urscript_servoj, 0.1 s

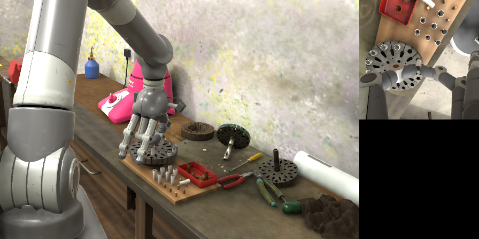R joints -66 26 -24 104 -4 61 166, 423 382 98, 0 -1 -100, -83 -55 0, 5, tips 0 -16 158, 30 106 171, 0 11 160, -30 104 172. Torso joints 630. Camera -4 -672 611, 41 84 -35, 91 -42 5
servoj([-1.1497, 0.4598, -0.4167, 1.8161, -0.0688, 1.0716, 2.9045])
rq_move(247)
set_thumb([0.000, -0.016, 0.158])
set_index([0.030, 0.106, 0.171])
set_middle([0.000, 0.011, 0.160])
set_ring([-0.030, 0.104, 0.172])
set_torso([0.630])

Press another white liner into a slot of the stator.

servoj([-1.1496, 0.4715, -0.4117, 1.8201, -0.0516, 1.0491, 2.9124])
rq_move(255)
set_thumb([0.000, -0.012, 0.155])
set_index([0.030, 0.109, 0.170])
set_middle([0.000, 0.003, 0.156])
set_ring([-0.030, 0.100, 0.174])
